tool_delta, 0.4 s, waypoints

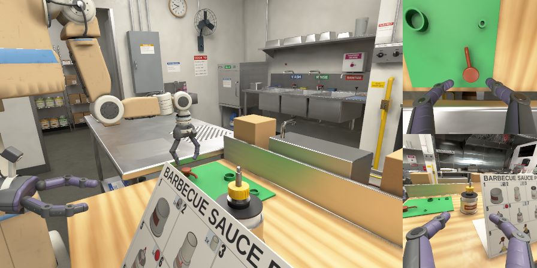R -241 233 413, 95 20 22, 22 0 -97, 75, tips 0 -46 146, 0 45 146. L -78 353 877, 0 100 0, -83 0 -55, 61, tips 0 39 146, 0 -39 146. Camera 436, -1 28 96, 100 5 0

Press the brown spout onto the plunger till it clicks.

R500500500500500500501t500500500i500500500 L500502541500501499499t500501500i500501500
